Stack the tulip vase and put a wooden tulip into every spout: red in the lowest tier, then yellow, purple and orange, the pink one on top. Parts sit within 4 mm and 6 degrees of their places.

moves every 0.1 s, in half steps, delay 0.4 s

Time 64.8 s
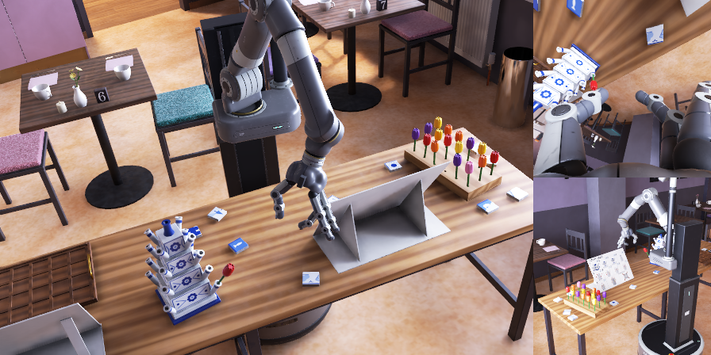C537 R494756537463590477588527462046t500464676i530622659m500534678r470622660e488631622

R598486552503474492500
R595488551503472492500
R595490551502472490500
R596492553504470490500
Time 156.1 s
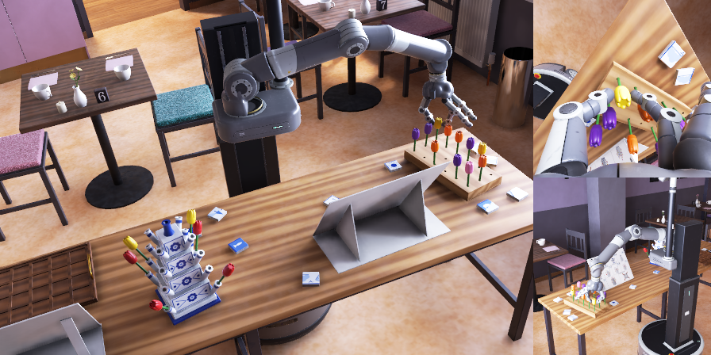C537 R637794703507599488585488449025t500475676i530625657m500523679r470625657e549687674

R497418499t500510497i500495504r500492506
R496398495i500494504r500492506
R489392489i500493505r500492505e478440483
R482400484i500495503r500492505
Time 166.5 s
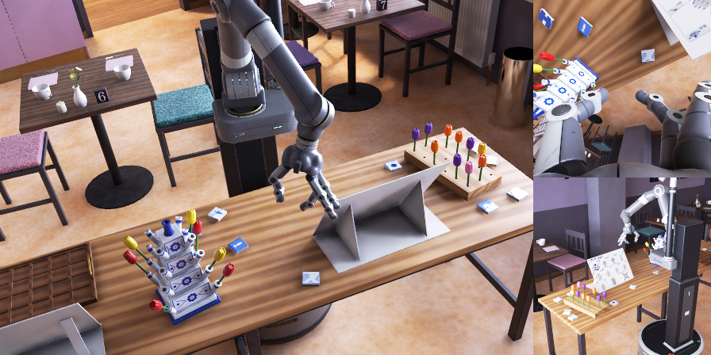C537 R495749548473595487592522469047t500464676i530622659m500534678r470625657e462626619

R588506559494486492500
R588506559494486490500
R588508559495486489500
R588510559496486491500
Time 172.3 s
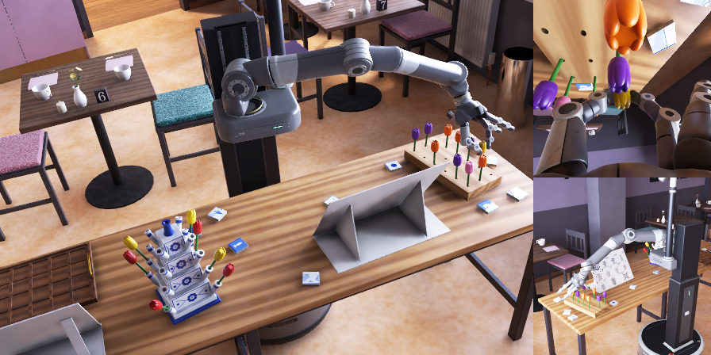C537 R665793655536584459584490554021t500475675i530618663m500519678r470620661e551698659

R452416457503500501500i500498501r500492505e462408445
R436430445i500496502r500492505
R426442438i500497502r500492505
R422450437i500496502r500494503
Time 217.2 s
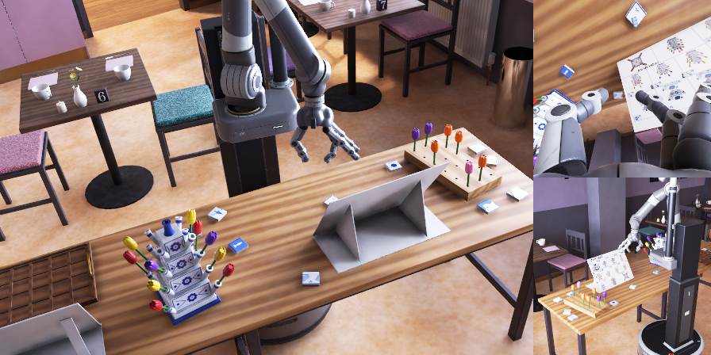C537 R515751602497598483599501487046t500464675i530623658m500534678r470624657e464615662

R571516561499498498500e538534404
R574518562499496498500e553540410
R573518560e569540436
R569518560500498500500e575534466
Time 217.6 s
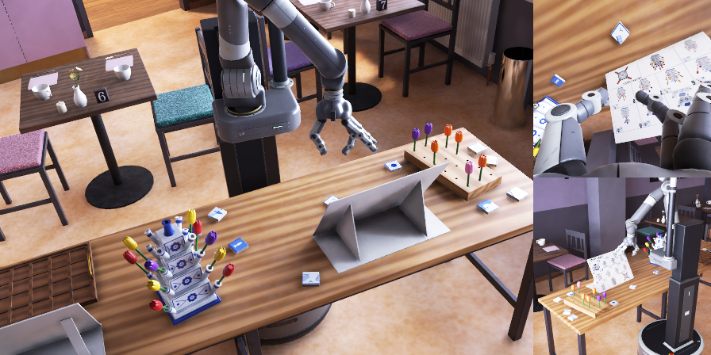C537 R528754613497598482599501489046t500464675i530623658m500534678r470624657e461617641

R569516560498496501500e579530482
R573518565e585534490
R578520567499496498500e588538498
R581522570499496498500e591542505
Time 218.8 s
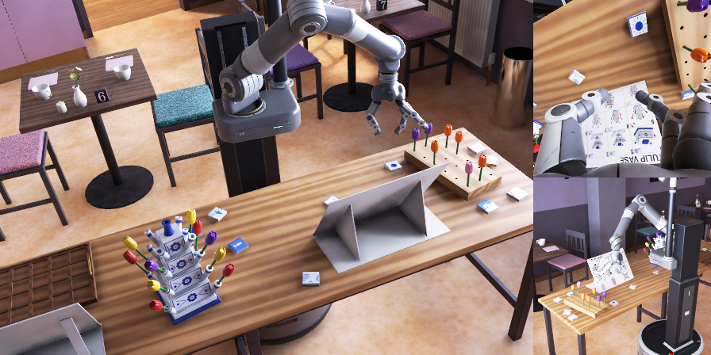C537 R581768658498598478600501495046t500464675i530623658m500534678r470624657e513644625

R583524569498496496500
R581524570
R581524570
R580524566
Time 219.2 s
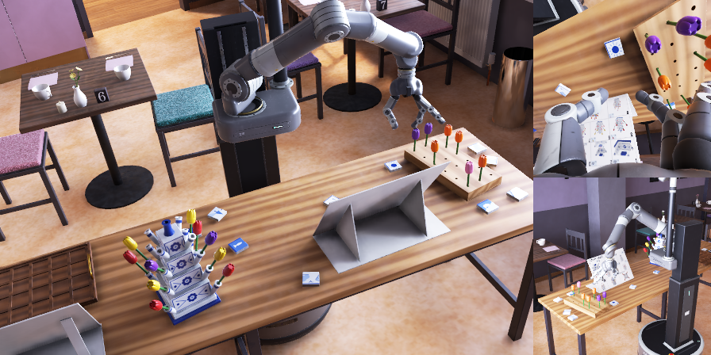C537 R600774673498598478600501497046t500464675i530623658m500534678r470624657e530656636

R566526555
R543526534
R519522514
R506510504
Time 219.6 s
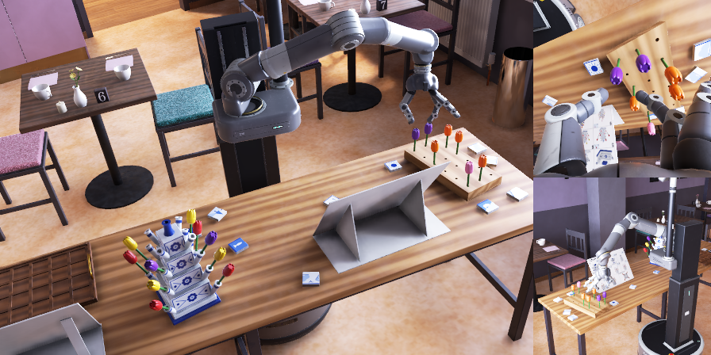C537 R618779689498597477600501498046t500464675i530623658m500534678r470624657e543671651

hold
hold
R499498498500500500500
hold
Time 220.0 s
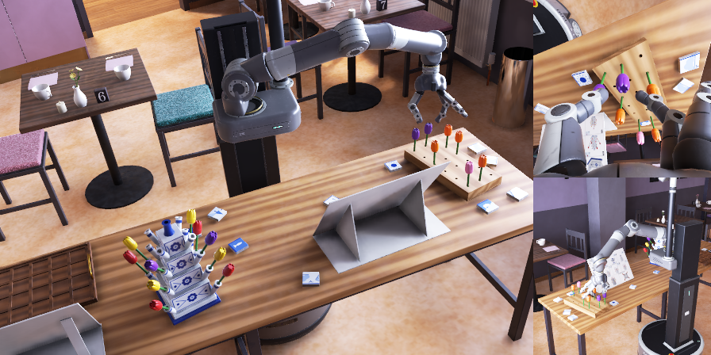C537 R626785695499597477600501498046t500464675i530623658m500534678r470624657e548682662

hold
R502510499t500504500m500495500
R502522499
R502536499e507526495
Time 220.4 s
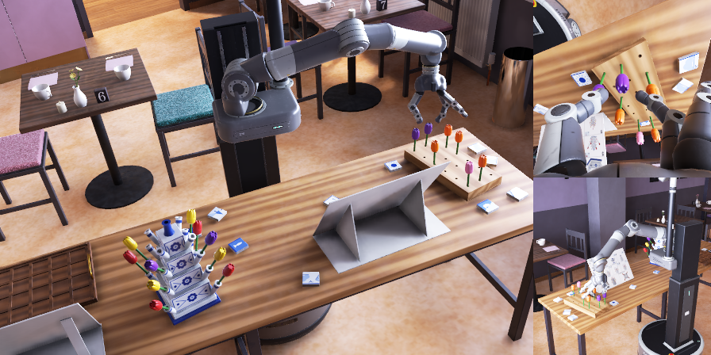C537 R626784695499597477600500498046t500464675i530623658m500534678r470624657e548682662

R500540500502500499500t500504500m500495500
R500532500t500504500m500495500
R500520500m500495500
Rt500504500m500495500
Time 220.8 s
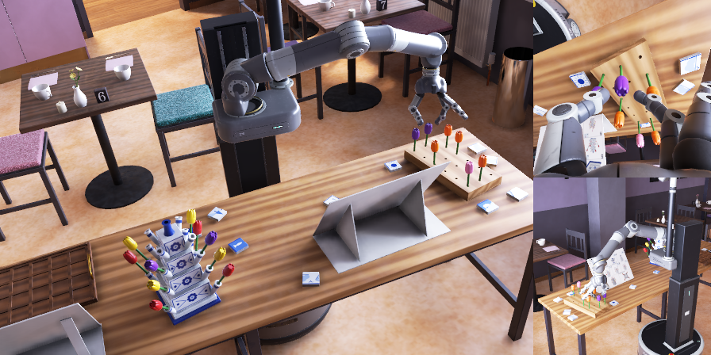C537 R626788695499597477600500498040t500467675i530623658m500530678r470624657e548684662

Rt500504500m500495500
Rm500495500
Rt500504500m500495500
R498496501t500501500i500501499m500497499
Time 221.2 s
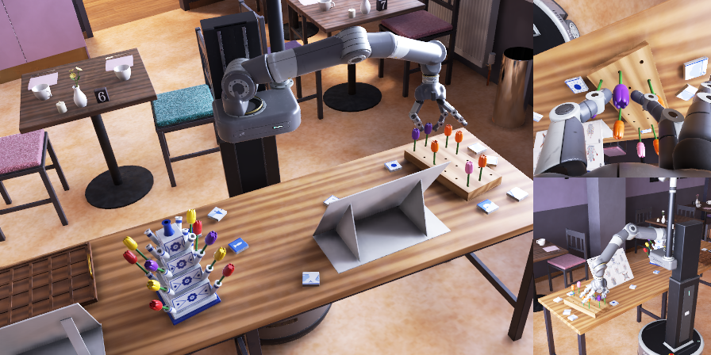C537 R626794695499598478600500498031t500471675i530623658m500525678r470624657e550689662

R497492499t500504499i500498501m500492497r500495504
R499472498t500508497i500494505m500486494r500493506
R500448500500502500500i500492507r500492506
R499418498499504498500t500510497i500493505m500486495r500492506
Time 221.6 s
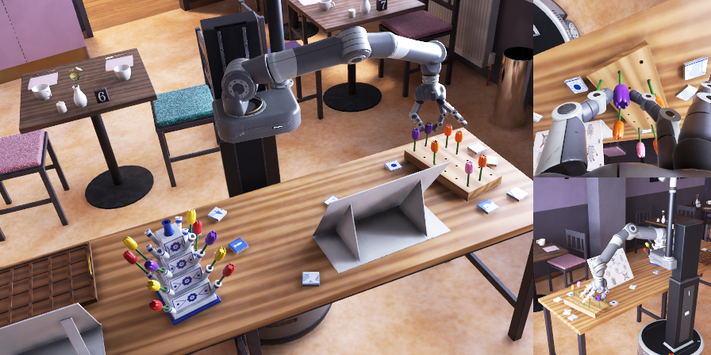C537 R627794695499598478600500498025t500473676i530623658m500521679r470624657e550689662

R495398493497508499500i500494504r500492506
R484392483497516497500i500495503r500492505e475434487
R476406473497522497500i500493504r500492505
R483444479497516499500i500493504r500492505
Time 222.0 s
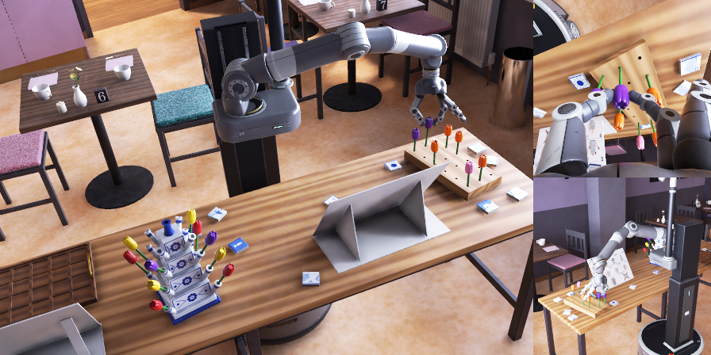C537 R626786695500598478600500497022t500474675i530615666m500520677r470617663e549685661

R492480492i500492504r500492505
Ri500493504r500492504
Ri500494503r500491504
R496494495500502500500i500494503r500493504
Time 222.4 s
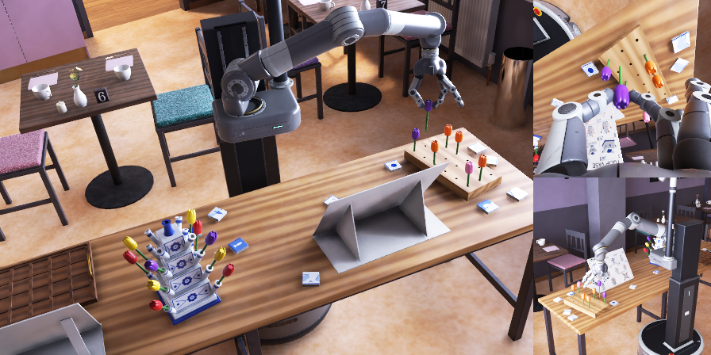C537 R623764691500597476599496485022t500474675i530607670m500520677r470608669e543670658

R479468476498510496500
R458438452498520494500
R441428436498528494500
R436438429497530497500e443432448
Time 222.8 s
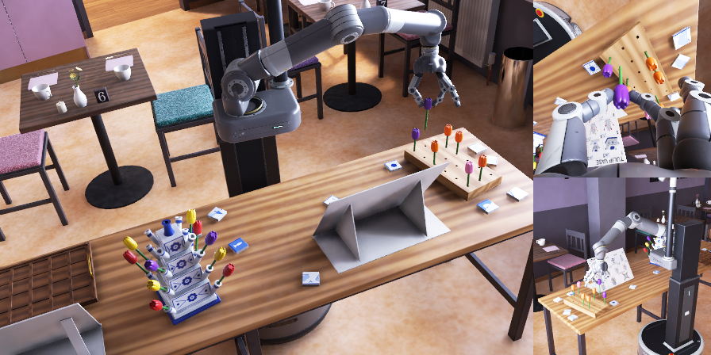C537 R623764691499597476599497484022t500474675i530600674m500520677r470599674e542669658

R433450428497530497500e440438449
R430456427497530497500
R425460425497532497500
R425464425497532497500
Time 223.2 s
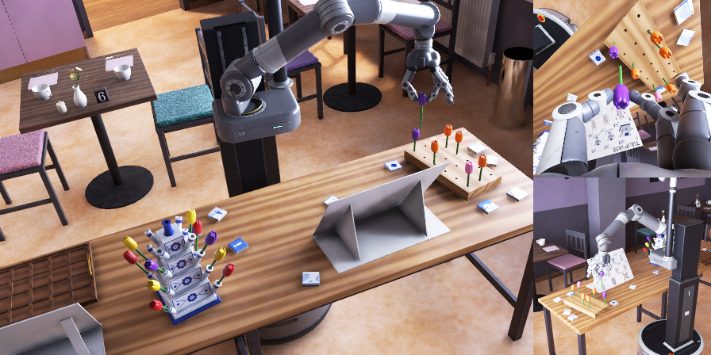C537 R613751680499597474595492469022t500474675i530596676m500520677r470595677e534657651

R423472424497532497500
R421476425497532497500e423452476
R419480426497534497500
R419482426496534495500
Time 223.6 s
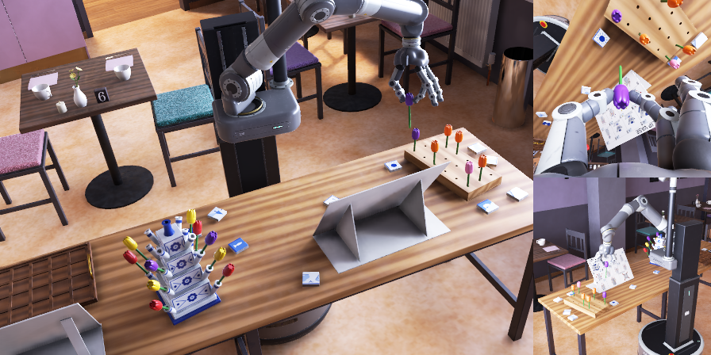C537 R597742664497596473585488448022t500474675i530596676m500520677r470595677e520643641

R420484427496534495500
R416486429497534497500
R415490427495536498500
R416492429494536496500
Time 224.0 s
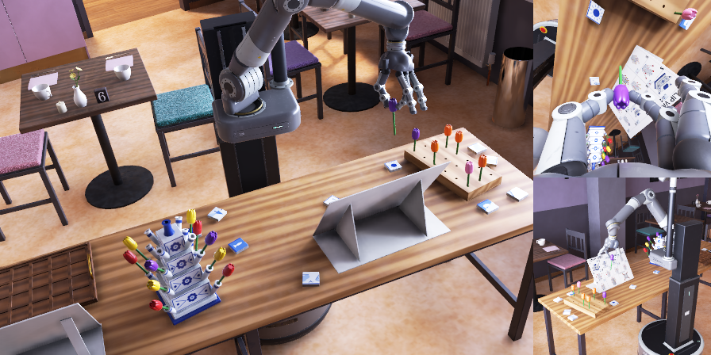C537 R580737647494596471569483429022t500474675i530596676m500520677r470595677e502631636

R415494432494534496500
R413496432494534496500
R411496433494534496500
R412498435494534496500
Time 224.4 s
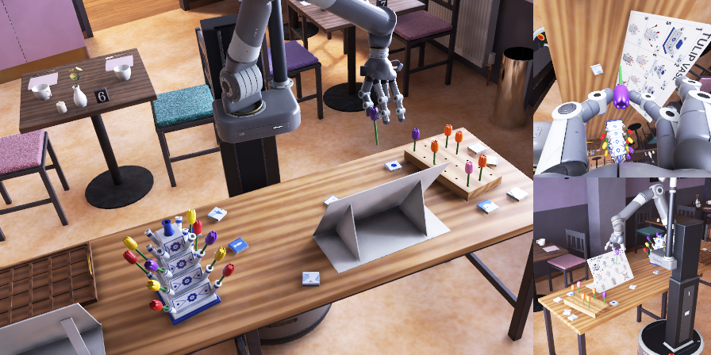C537 R562735632490595470547478414022t500474675i530596676m500520677r470595677e485622640

R411500438491536495500
R409500438491536495500
R407500439491534495500
R406502442491534495500
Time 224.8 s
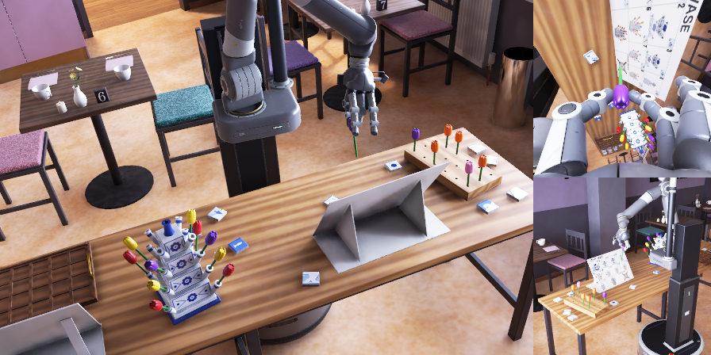C537 R542734617486594470522473406022t500474675i530596676m500520677r470595677e471617651

R407502444493534494500
R405502444493534494500
R404504447491532495500
R403504450489532494500
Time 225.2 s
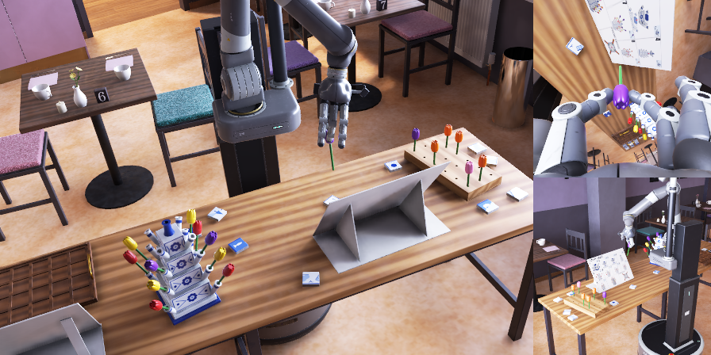C537 R522734603482593468495467406022t500474675i530596676m500520677r470595677e463615663

R401504450491532493500
R400504453491532495500
R399504456491532495500
R398504458491532495500
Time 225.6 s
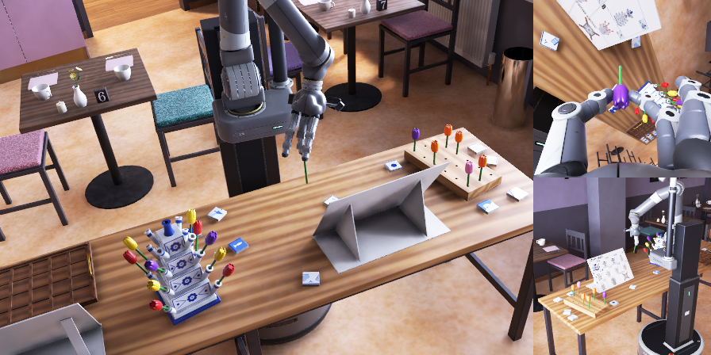C537 R501735591479593469470463412022t500474675i530596676m500520677r470595677e460615671

R396504464491530495500
R397504465491530495500
R395502468491528495500
R393502471491528495500
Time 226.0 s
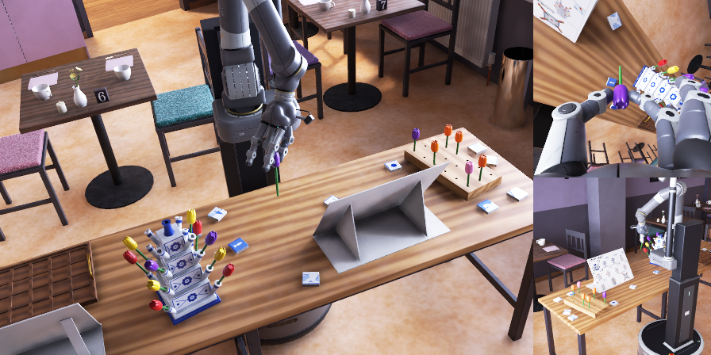C537 R479736581476592469447461424022t500474675i530596676m500520677r470595677e459615674

R392500476493528494500
R392500480493526494500
R390500486494524496500
R390498490494524496500
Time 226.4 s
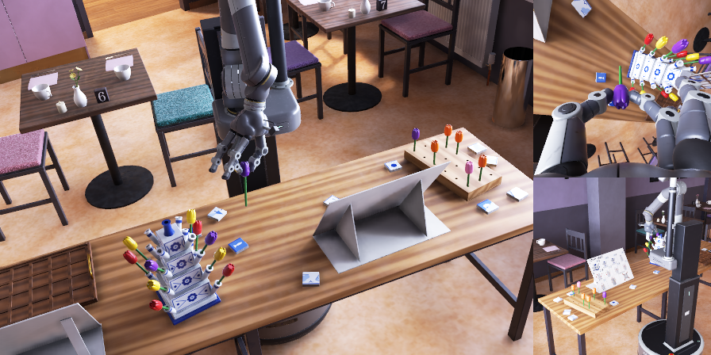C537 R455737574474592469430460440022t500474675i530596676m500520677r470595677e459615673

R396500496495516498500
R409504499498508501500
R439512495
R471520488
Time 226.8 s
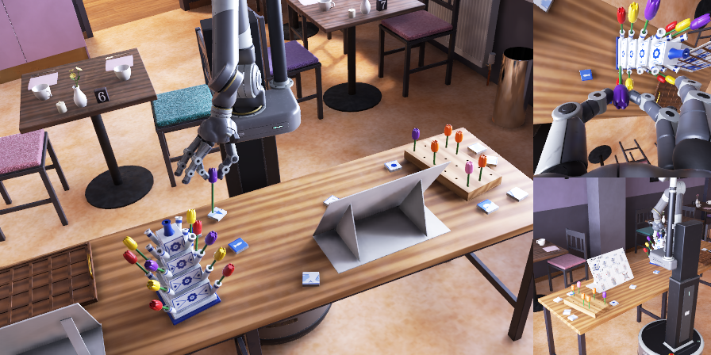C537 R431737570473592471418463457022t500474675i530596676m500520677r470595677e457614669

R492514492
R499504498
hold
hold
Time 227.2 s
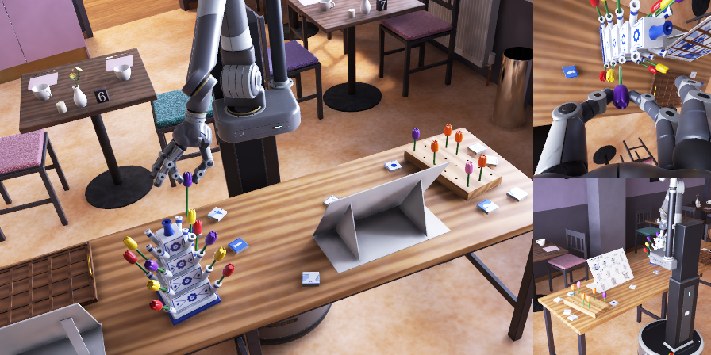C537 R414739569473592471415463463022t500474675i530596676m500520677r470595677e455614664

R497514488496498502500
R494526481496498500500
R493530479
R494530481498500501500
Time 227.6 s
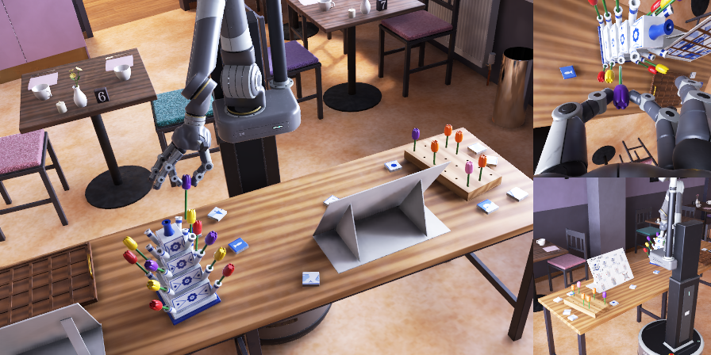C537 R414740569472592471415462463022t500474675i530596676m500520677r470595677e454614662

R497534482
R497536482
R494534481
R495528483
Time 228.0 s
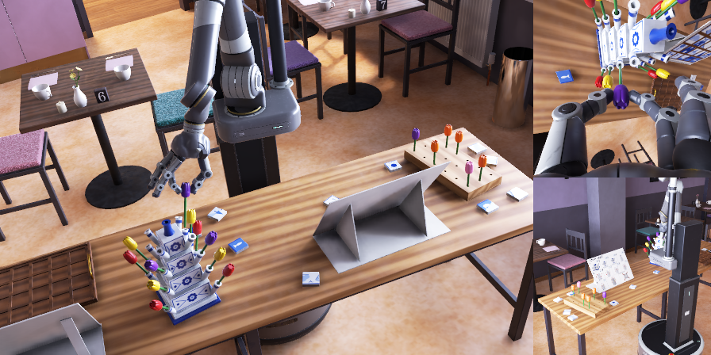C537 R413746565472591469416462463022t500474675i530596676m500520677r470595677e453615656

R498516490i500499500m500487496
hold
hold
hold
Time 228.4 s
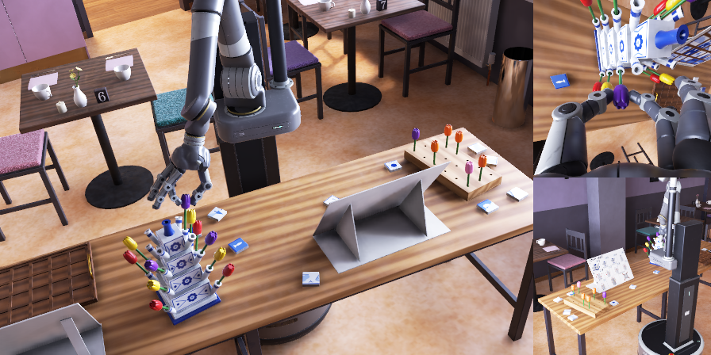C537 R412753561472591469416461463022t500474675i530596676m500520677r470595677e450616646

hold
R499502498t500505499m500493498
Rt500499500m500499500
Rt500498500m500501500
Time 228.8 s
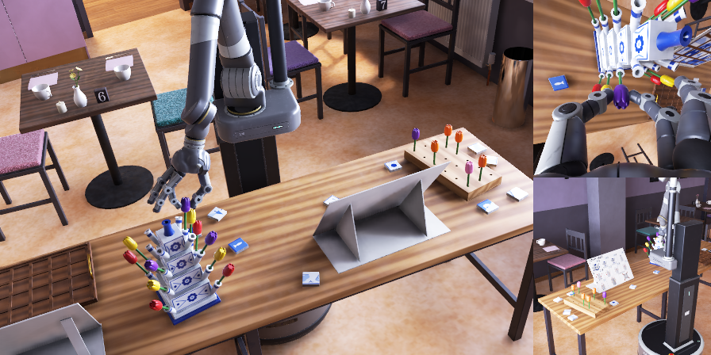C537 R412755560472591469416461463022t500475675i530594676m500520678r470595677e449617643

Rt500497500m500503500
R500500500t500496500m500504500
R502494504t500492500i500509496m500511500r500509496
R504474514t500492500i500517491m500511500r500517491
R507456523t500495500i500517491r500521487
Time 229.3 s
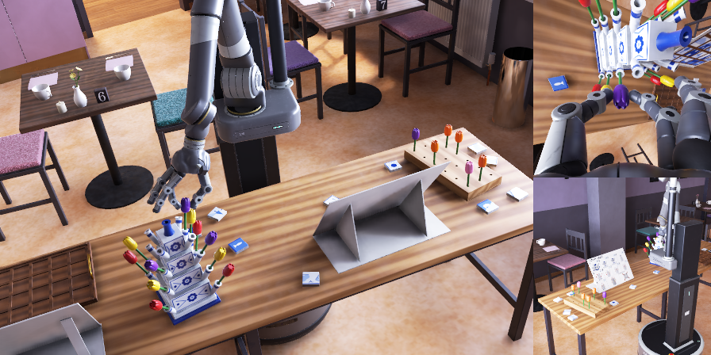C537 R412755560472591469416461463026t500473675i530595676m500522678r470595677e449617643

R513454525i500516489r500517488
R524464520t500499500i500514490r500513489
R550476511i500511491r500509493
R578486506502500499500r500506495
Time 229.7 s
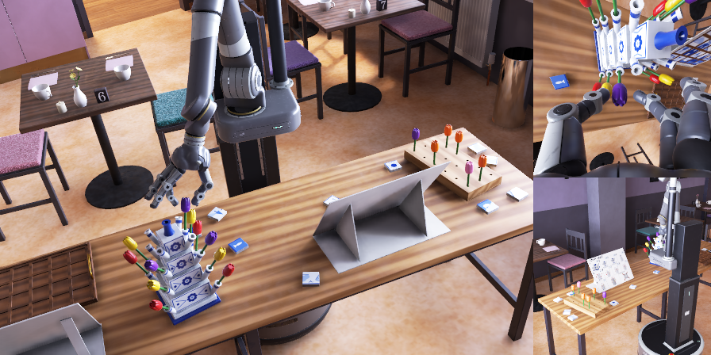C537 R412751562472591469416461463043t500466676i530606671m500532678r470606671e450616646

R598492511504498498500i500504497
R599496515506498498500
R561498511
R520500502
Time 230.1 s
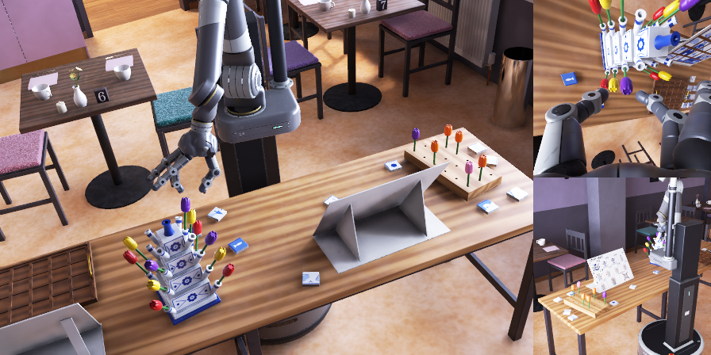C537 R421744565472591468416461463046t500464676i530622659m500534678r470623659e454615658

hold
hold
R545502514504498500500
R589502530506496500500
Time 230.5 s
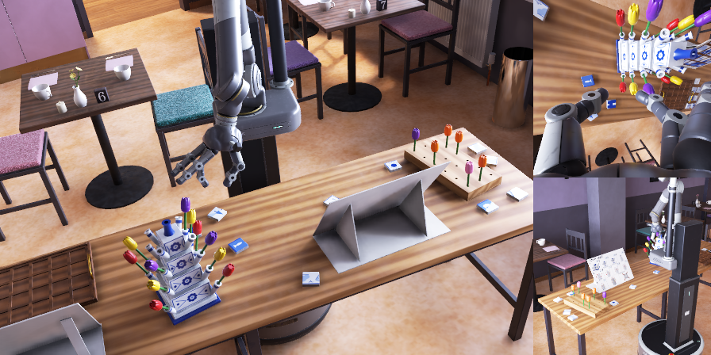C537 R437743568472591470416462462046t500464676i530625657m500534678r470624657e456614662

R605502538506496500500
R600504542508496499500
R597506546509496496500
R597508550509496496500
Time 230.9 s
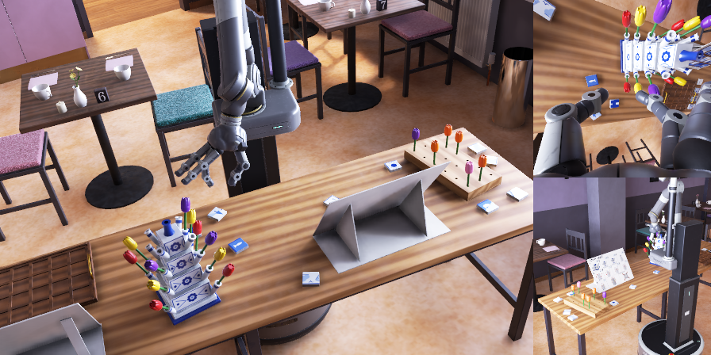C537 R440743569473592472416463460047t500464676i530625657m500534678r470624657e457614663

R597510555510496498500
R593510556512496497500
R591510557511496495500
R590512560509496496500
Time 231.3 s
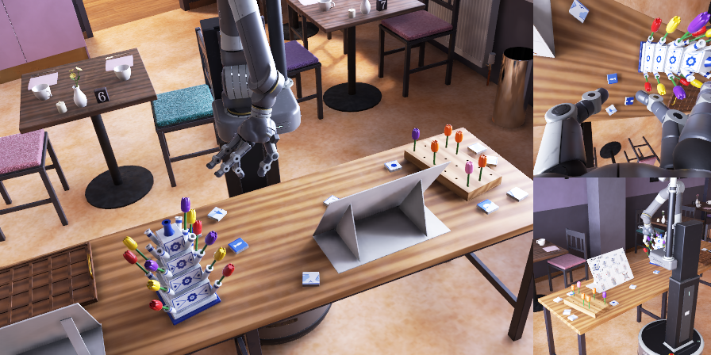C537 R465744579475594476417466456047t500464676i530625657m500534678r470624657e458614666

R590514564510496498500
R588514565512496497500
R587514563511496495500
R586514566511496495500
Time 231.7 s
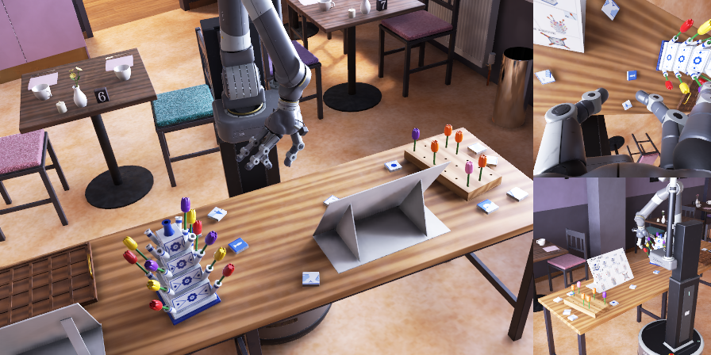C537 R486746592476595481418470451047t500464676i530625657m500534678r470624657e460614665

R585516568512496497500
R584516567510496498500e525508446
R584516567509496496500
R584518567511496495500
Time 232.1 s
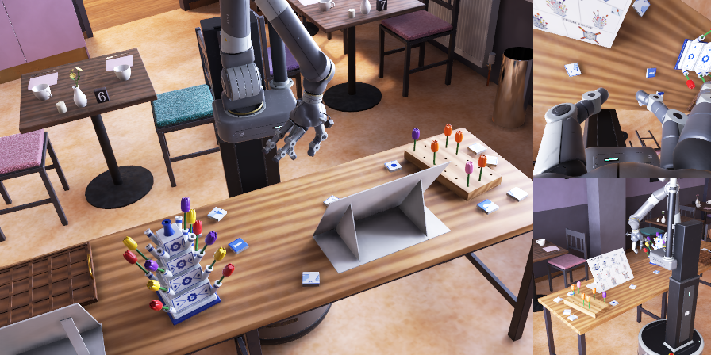C537 R502749604477596486419474448047t500464676i530625657m500534678r470624657e463615660

R583518569511496495500
R583518569509496496500
R583520569509496496500
R583520569510496498500
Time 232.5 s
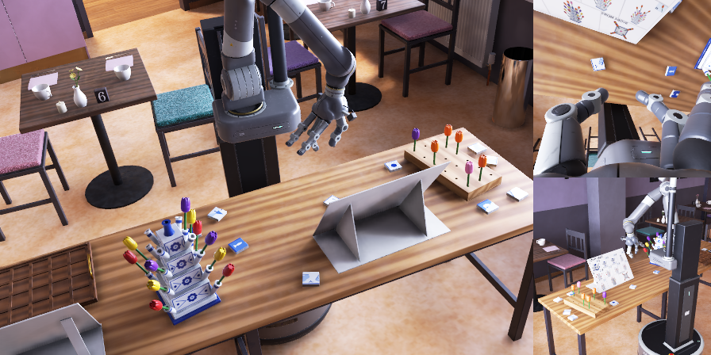C537 R523753621479598493420479443047t500464676i530625657m500534678r470624657e468617649

R584520567510496498500
R584520567509496496500
R582520567508496494500e569540473
R582522565507496497500e571544479
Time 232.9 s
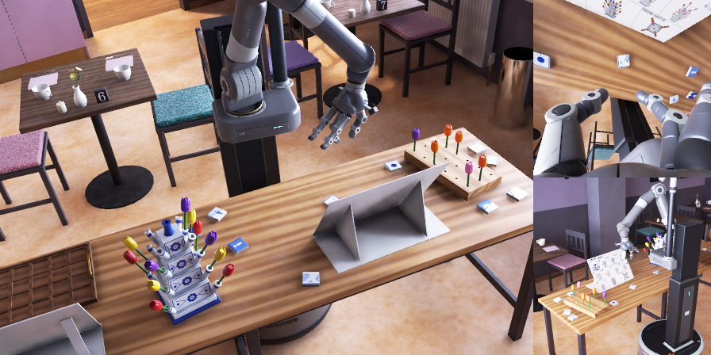C537 R539756634481598498422483440047t500464676i530625657m500534678r470624657e480622637

R583522563507496497500e573548489
R585524564507496497500
R585524564507496495500
R585524564507496495500
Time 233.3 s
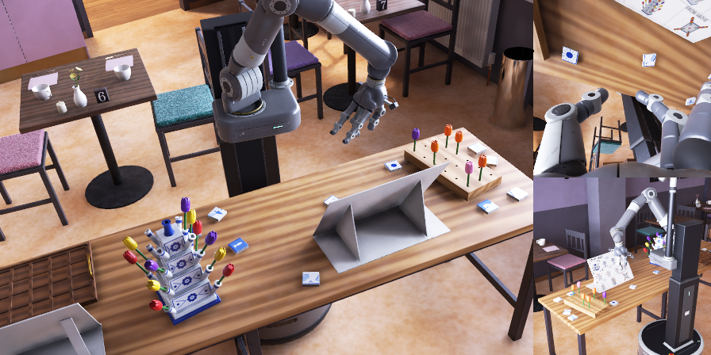C537 R560761651482598504424488436047t500464676i530625657m500534678r470624657e496630630

R584526560507496497500
R586528559507496497500e566562513
R587530557507498495500e566566518
R588532554507498495500e563568526
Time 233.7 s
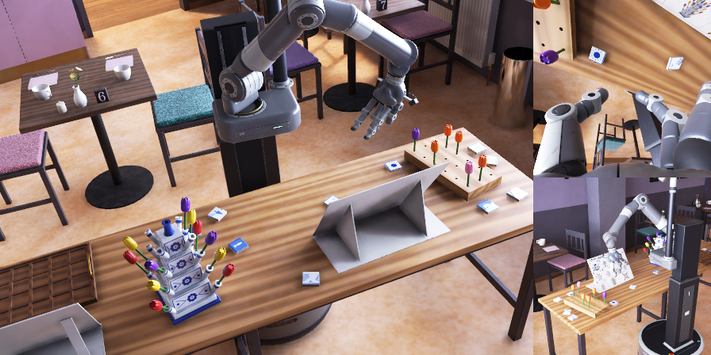C537 R579766666482598509426492434047t500464676i530625657m500534678r470624657e513641630

R584538551507498495500e559572532
R574542543505498496500
R549540525503498497500
R524534511
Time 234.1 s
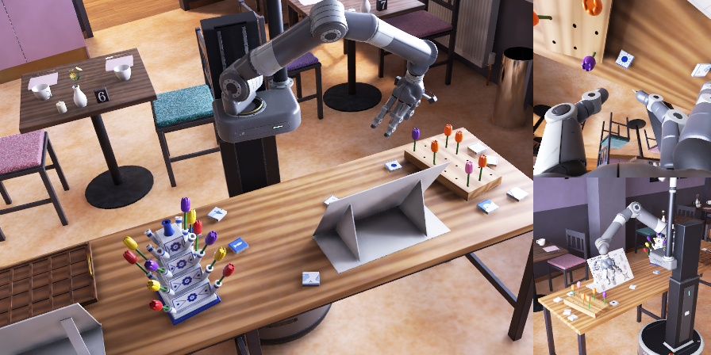C537 R598773679483598513427497432047t500464676i530625657m500534678r470624657e529655634

R507520501
hold
hold
hold
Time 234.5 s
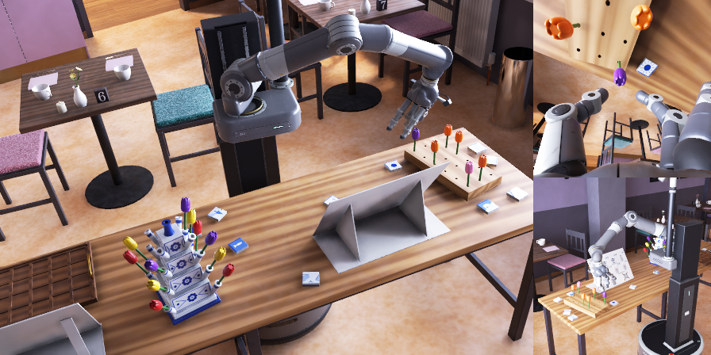C537 R611781687483597516428499430047t500464676i530625657m500534678r470624657e540670641

hold
hold
hold
R500498500
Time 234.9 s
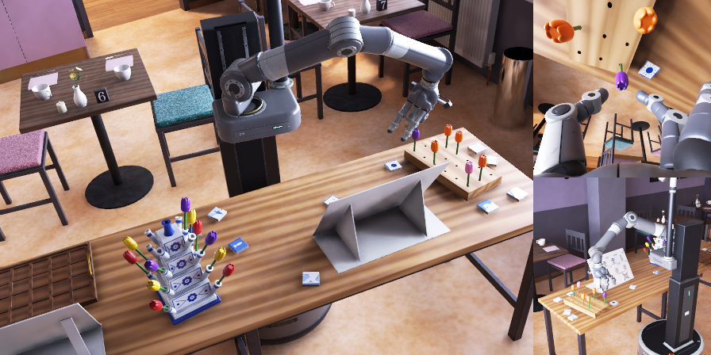C537 R612783687484598516428500430047t500464676i530625657m500534678r470624657e541672641

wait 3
R501516497t500505500m500494500
R503534497501502502500
R501544497
R502542499502500499500t500504500m500494500
R500530500t500504500m500494500
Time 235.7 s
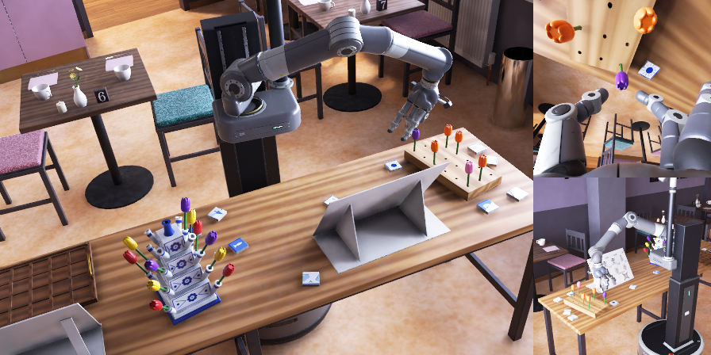C537 R612783687485598516428500430046t500464676i530625657m500534678r470624657e541672641

R497518499t500504500
R499510498t500504501m500494500
Rt500504501m500494500
Rt500505500m500494500
